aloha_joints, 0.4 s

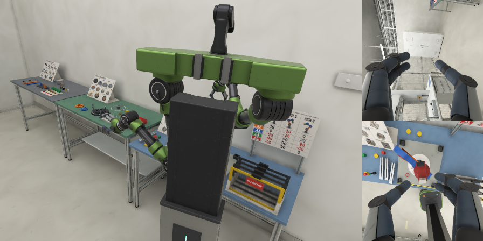R joints -23 51 79 29 -98 122, 700 81 1331, 27 -3 -96, -5 -100 2, 47, tips 0 -33 145, 12 32 147, -12 32 147. L joints 78 -17 140 0 -77 0, 181 663 1257, 22 97 -7, -2 -7 -100, 49, tips 0 34 146, 12 -33 146, -12 -32 146. Torso joints 817. Base. Camera -802 -149 1842, 86 29 -41, 34 -94 6
[1.356, -0.298, 2.449, 0.005, -1.351, -0.007, 0.39, 0.000, 0.034, 0.146, 0.012, -0.033, 0.146, -0.012, -0.032, 0.146, -0.403, 0.896, 1.386, 0.501, -1.709, 2.137, 0.38, 0.000, -0.033, 0.145, 0.012, 0.032, 0.147, -0.012, 0.032, 0.147, 0.817, 0.000, 0.000, 0.000]

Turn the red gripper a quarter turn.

[1.357, -0.298, 2.449, 0.006, -1.350, -0.007, 0.39, 0.000, 0.034, 0.145, 0.012, -0.033, 0.146, -0.012, -0.033, 0.146, -0.405, 0.924, 1.317, 0.515, -1.695, 2.132, 0.37, 0.000, -0.032, 0.146, 0.012, 0.032, 0.147, -0.012, 0.032, 0.147, 0.817, 0.000, 0.000, 0.000]
